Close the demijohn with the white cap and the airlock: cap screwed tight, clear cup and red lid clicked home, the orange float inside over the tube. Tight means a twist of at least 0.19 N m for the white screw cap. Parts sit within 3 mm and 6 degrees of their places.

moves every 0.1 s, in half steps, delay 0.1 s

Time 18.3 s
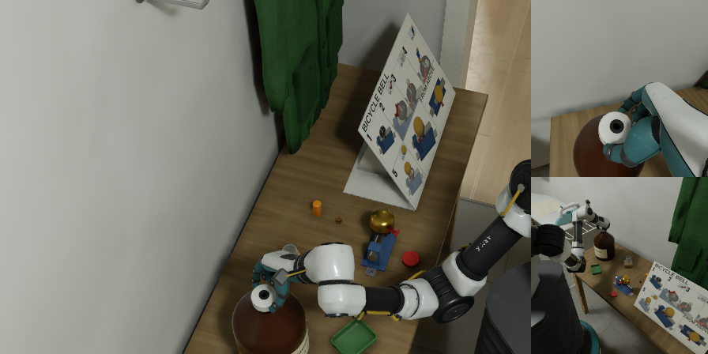C552 R468868457460589478453500588032t515514624i516577625m506545562r490543556l478542551e559877459

R504496493500590500500t500504500i500497500
R505496495502568499500t500499500i500501500
R504496499501518498500t500497500i500503500
R501496502500466494500t501495500i501505500
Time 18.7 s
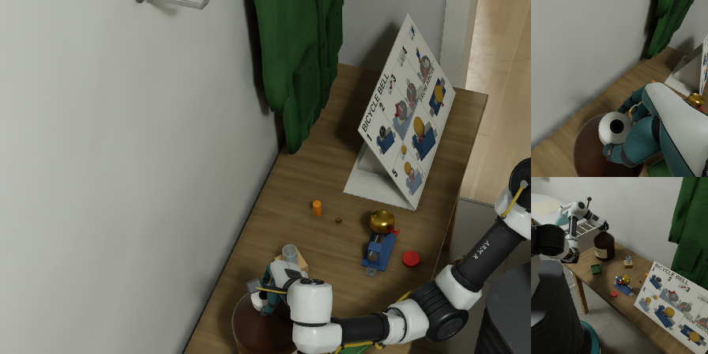C552 R468867457455589503505499600034t514513624i515579626m506545562r490543556l478542551e554869446

R499496504501426489500t501495500i500506500m500499505r500498504l501498503
R499494504503404487500t501497500i500504500m500498507r500499503l500499503
R499494504507394486500t500499500m500499509r500498507l500499504
R497494503509390487500t500501500m500500506r500499504l500499502
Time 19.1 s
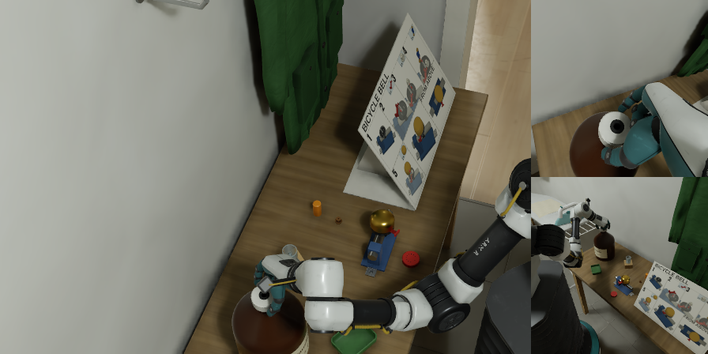C552 R468868457466592483456500590040t515508624i516584626m506543568r490542559l478541553e556873452

R496494499511392489500m500500505r500500504l501497504
R497494497512394491500r500500502l501499504
R499494496513398494500r500500502
R499494498514398496500r500500502l501500502
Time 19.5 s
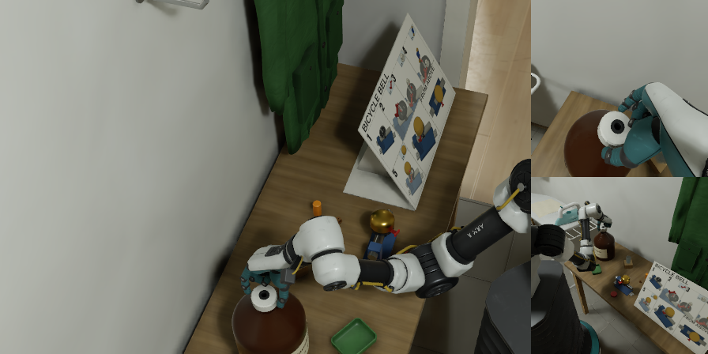C552 R467868457490596474407500538039t515509624i515584626m506543574r490541564l478539558e554875472

R501494496514394498500
R501494496515392500500r500499501l500500501
R501494496512396505500r500499501
R501494496510400508500
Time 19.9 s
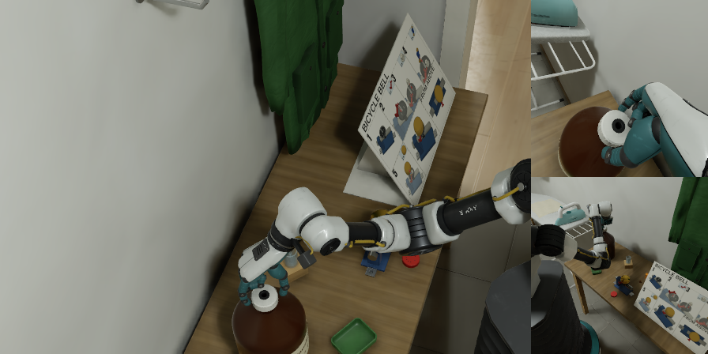C552 R468867457506599484406501467039t515509624i515584626m506543574r490541566l479539560e549869492

R501494496508404508500
R501494498509404510500
R503496497507406511500
R504496499506410513500t500505500i500496500
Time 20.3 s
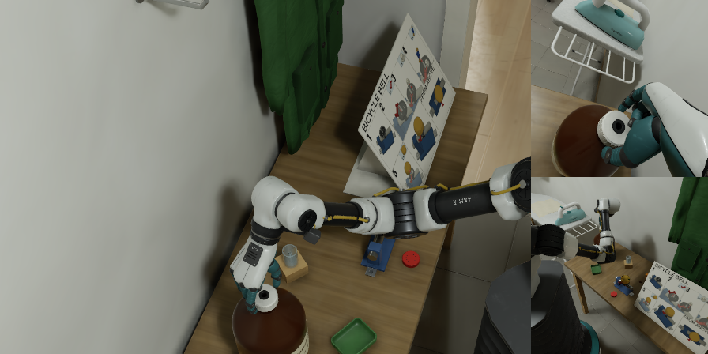C552 R467867457507600496446500416039t515509624i515584626m506543574r490540566l478539560e542860497

R503496497503420512500
R504494499501432510500i500496500
R503496497500458506500t500504500i500495500
R504496499501482502500
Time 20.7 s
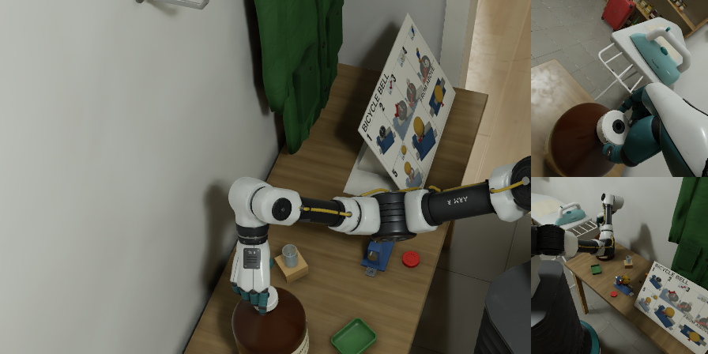C552 R467867457501600500495500400033t515514624i515581626m506543574r490540566l478539560e536855493

Rt500499500i500499500
Rt500505499i500495499m500500499r500500499l501500499
Rt500510499i501490499m500500497r500500497l501500497
Rt500513498i501487498
Rt500511499m500500497r500500497l501500497
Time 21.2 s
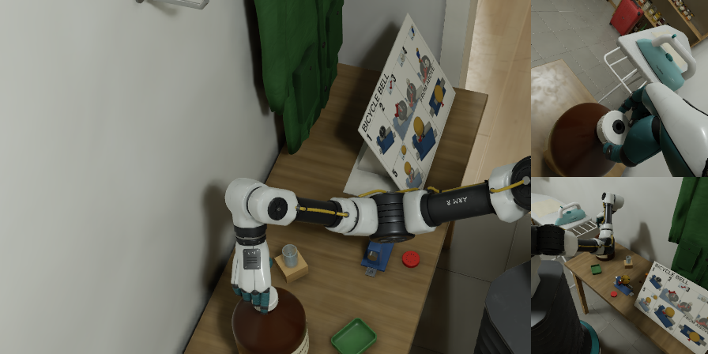C552 R467867457501600500498500400031t515515624i515579625m506543572r490540564l479539558e535854491

R502496501t500513498i501486498m500500497r500500497l501500497
Rm500500497
Rm500500497r500500497l500500498
Rm500500497r500501497l500500498
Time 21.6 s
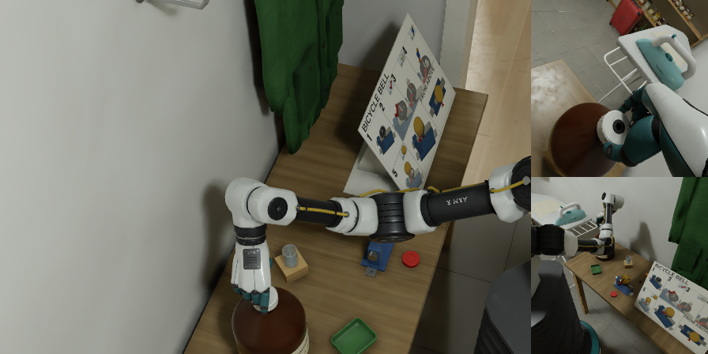C552 R467867457501600500498500400030t515516624i515578625m506543569r490540561l479539555e535854492

hold
Rm500500497r500501498l500501498
R502496499501514502500
R502496499501538502500
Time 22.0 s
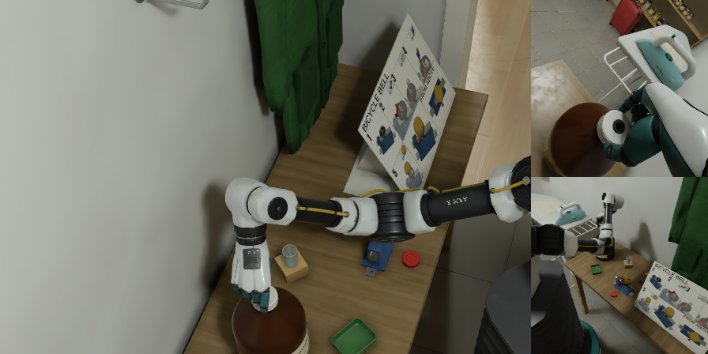C552 R467867457501600500498500400030t515516624i515579625m506543565r490541558l479540553e535854492

R502496501500564500500m500501498r500501499l500501499
R502496501500582500500
R502496499500594500500
R502496499500602500500m500501500r499501499l500501499
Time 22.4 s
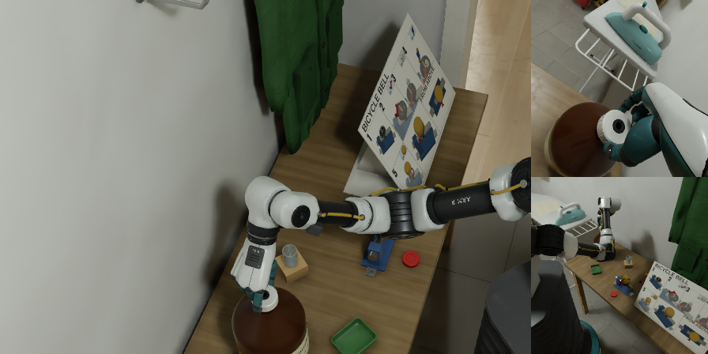C552 R467867457501600500455500411030t515516624i515579625m506544563r490542557l478541552e540859496

R502496499500602500500
R502496499502600501500
R502496499502596501500
R502496499502594499500
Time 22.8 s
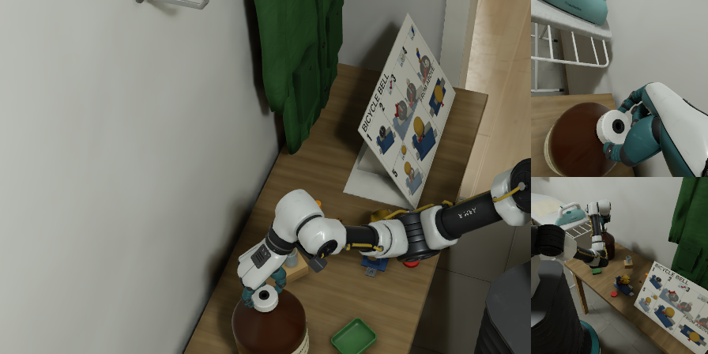C552 R467867457501600499409500459031t515516624i515579625m506545563r490542556l478542551e547868489

R502496501502596499500
R502496501502600499500
R502496501504606499500
R502496501504612499500
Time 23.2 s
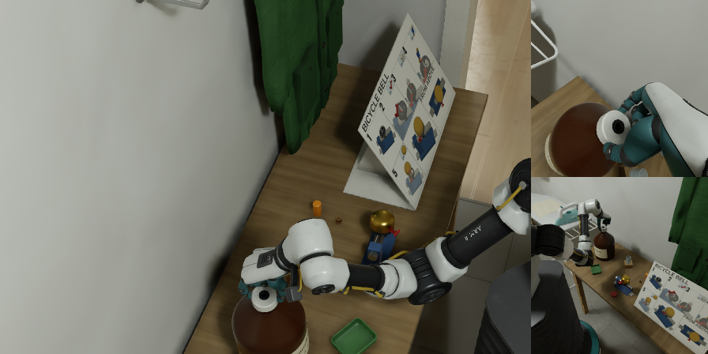C552 R467867457501600498403501525031t515515624i515578625m506545563r490542556l478542551e549872467

R504496501504606501500t500507499i500493499
R504496501504592501500t500501500i500501500
R504496501502550499500t500498500i500502500
R502496501500490500500t500496500i500504500
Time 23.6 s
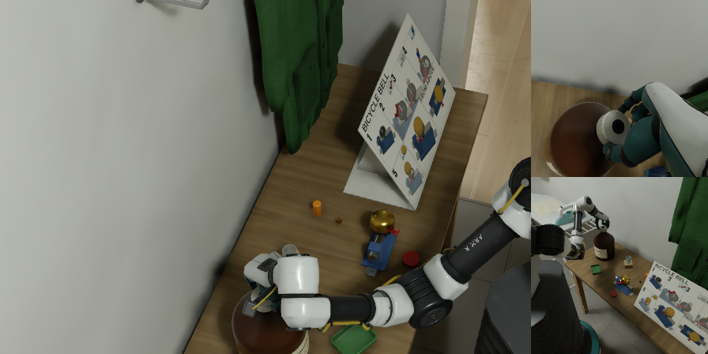C552 R467868457500600500439500579033t515514624i515579625m506545563r490542556l478542551e547866451

R502496501500438500500t500495500i500505500m500499503r500499502l500499501
R502496501500404500500t500495500m500499507r501497503l501497503
R504496499500390500500t500498500i500502500m500498507r500499506l500499504
R502496499501390502500m500500506r500499504l501499503
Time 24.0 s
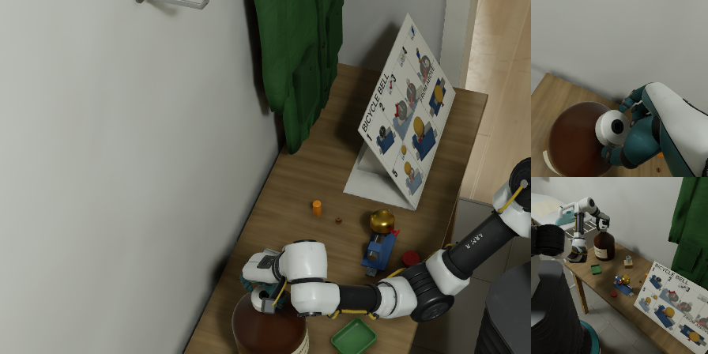C552 R467868457501600500412501547040t515509624i515584625m506544568r490540558l478540553e549869456

R501496498501396502500m500500504r500500503l500501504
R503496497498402501500m500500503r500500502l501499504
R503496497498404501500m500500502r500500502l501499504
R503494497498406501500r500500502
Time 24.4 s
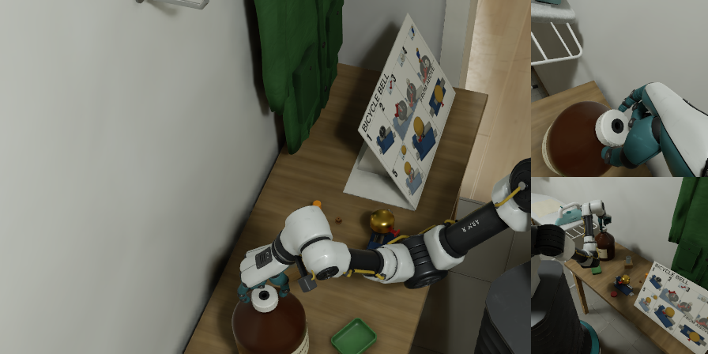C552 R467868457500600501402501479040t515509624i515584625m506543573r490540563l478539558e549871476

R503494497498404501500r500500502
R503496497498400499500r500500502
R504496499498398499500
R502494499498400499500
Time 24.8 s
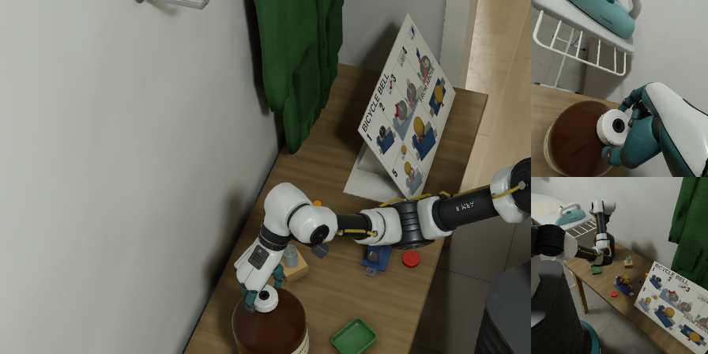C552 R467868457500600502436501423040t515509624i515584625m506544574r490540565l479539559e545865494

R502494499498408501500t500505500i500495500
R501494498498420501500
R503496497498456501500t500505500i500495500
R504496499498508499500t500504500i500501500
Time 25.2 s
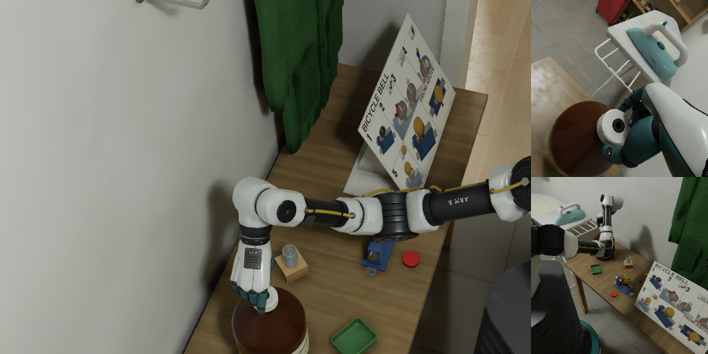C552 R467868457500600501490501401034t515513624i515581625m506543574r490540566l479539559e537856493

R504496501500554500500
R504496501500582500500i500495500
R504496499500596500500t501507499i501489499m500500498r500501498l500501498
R501498498500602500500t501511499i501484498m500500497r500500497l501500497
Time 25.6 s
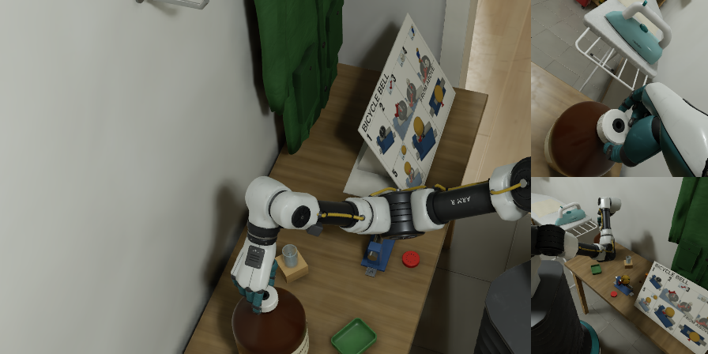C552 R468868457501600500454501411032t515516624i515581625m506544574r490540566l479539559e540859496

R501498498501600502500m500500497l501500497
R502496499501598502500t501512499i501485498m500500497r500500497l501500497
R502496499500596500500i501487498m500500497r500500497
R502496499502594499500m500500497l500500498
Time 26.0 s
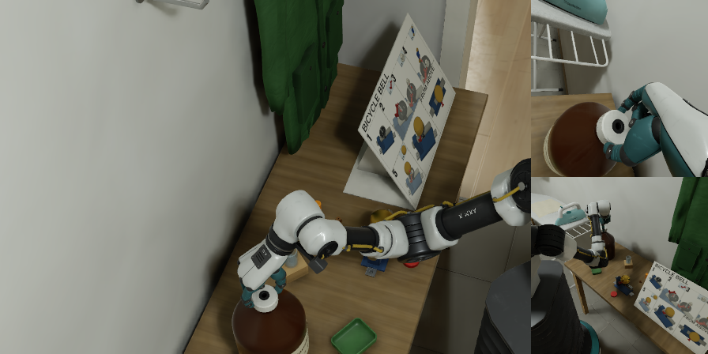C552 R467868457500600499408500460030t515516624i516579625m506544570r490540562l479539556e547868488

R502498499502594499500m500500497r500500497l500500498
R504498499502600499500
R502496499502606499500m500500497r500501497l500501498
R502498499504612499500
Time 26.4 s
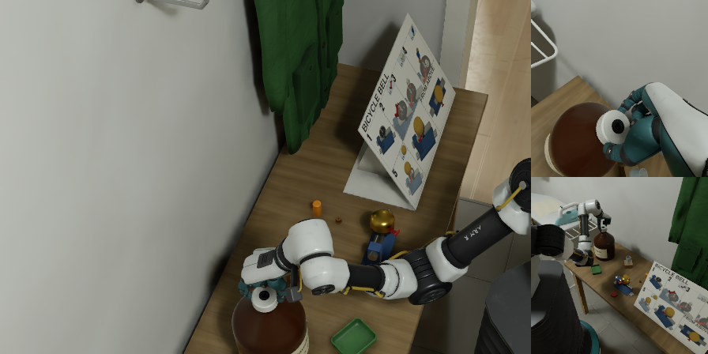C552 R467868457501600498403501525030t515516624i516578625m506544566r490540559l479539553e549872467

R502496499504606499500t500507499i500494499m500500499r500500499
R504496499504590501500t500501500i500501500m500500502r500499501l500499501
R502496501502564501500t500498500i500502500m500500502
R502496501502532501500t500496500i500504500r500500501
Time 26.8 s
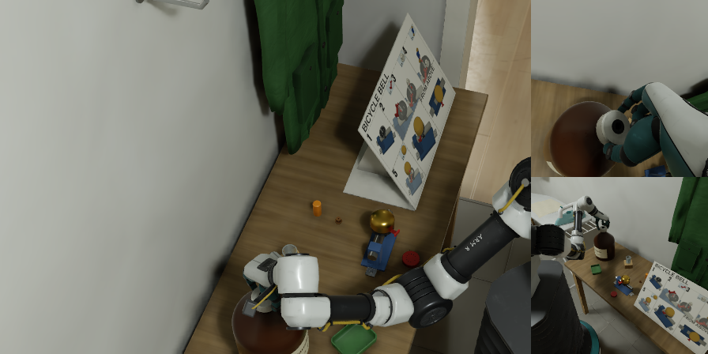C552 R467868457500600499439501580032t515514624i516580625m506544566r490540558l479540553e547866452

Rt501496500i500504500
Rt501497500i500503500
Rr500500501
Rm500500504r500500502l500500502
Ri499501500m500500506
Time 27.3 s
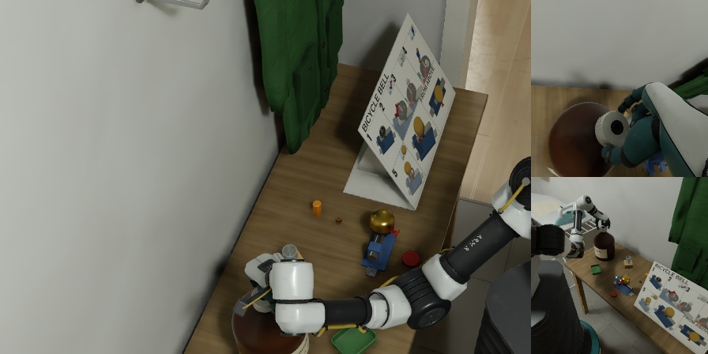C552 R467868457500600500446500584039t515510624i516583625m506544567r491540559l478539553e546864450

R503498497m500500506r499501504l500501504
Rr500500504l500500503
Rm500500502r500501503l500501503
Rr500500502l500500502
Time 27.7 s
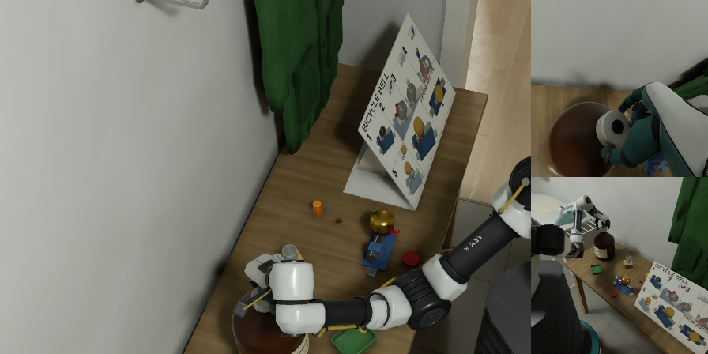C552 R467868457500600500446500584039t515509624i515584625m506543573r490540563l478540557e546864450

Rr500500502l501500501
hold
R502496499500496500500l501499501
R502496499500474500500
R502496499500446500500
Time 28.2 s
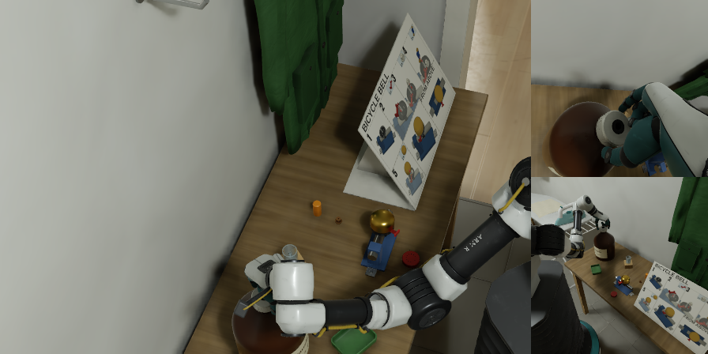C552 R467868457500600500444500583040t515509624i515584625m506543574r490540566l479539560e546864450

R504496499500416500500
R504496499498396501500
R504496499498390501500
R502494499500394500500
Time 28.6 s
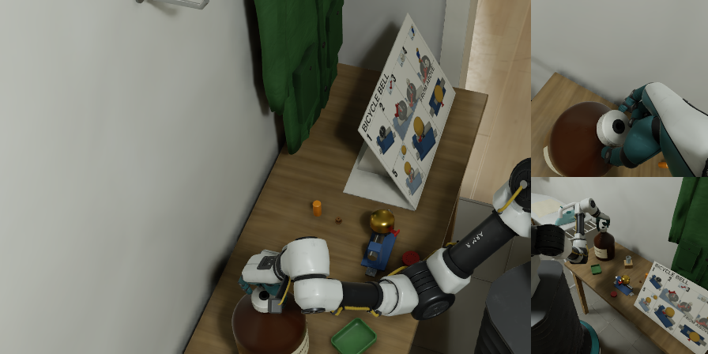C552 R467868457501600500407501538040t515509624i515584625m506543574r490540566l479539560e549870458

R502494499500400500500
R503496497498404501500
R503496497498406501500
R504496499498406501500
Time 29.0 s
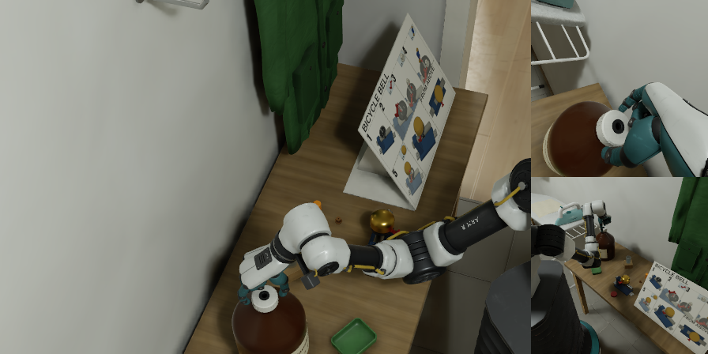C552 R467868457501600501404501471040t515509624i515584625m506543574r490540566l479539560e548871478

R504496499498402501500
R502496499498400499500
R502494499498400499500
R502494499498404499500t500505500i500494500
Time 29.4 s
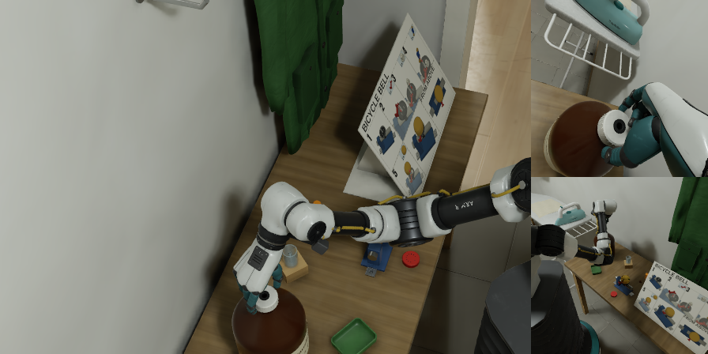C552 R467868457500600501444501417040t515509624i515584625m506543574r490540566l479539560e544864495

R502494499498414499500
R502494499498432501500i500494500
R502496499498482501500t500504500i500500501
R502496501500534500500t500499500i500501500
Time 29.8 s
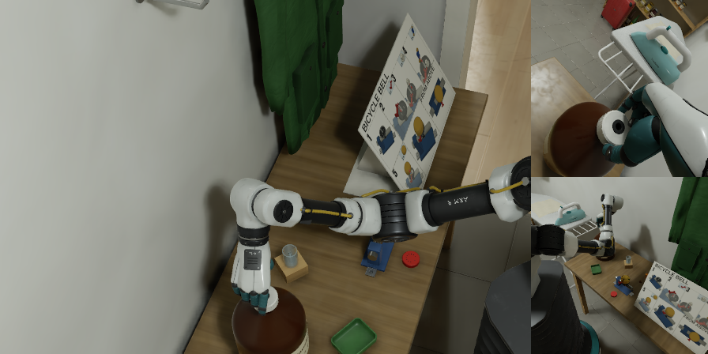C552 R467868457500600500492500400033t515513624i515579625m506543574r490540566l479539560e536855493

R504496501500572500500t500503500i501495500l500500499
R504496499500590500500t501508499i501489499m500500497r500500497l500500498
R504498499500598500500t501512498i501485498l501500497
R502498499500600500500m500500497r500500497
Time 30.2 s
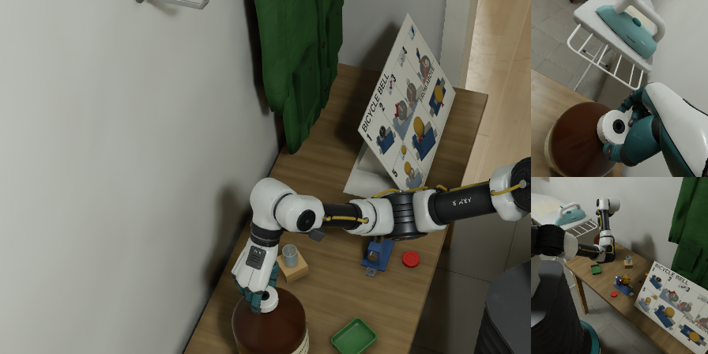C552 R468868457501600500447500415031t515515624i516579626m506544572r490540564l479539558e542860497

R502498499500600500500t501512499i501485498m500500497r500500497l501500497
R502496499502598499500m500500497r500500497
R502496499502596501500m500500497r500500497l500500497
R502496499502594501500m500500497r500500497
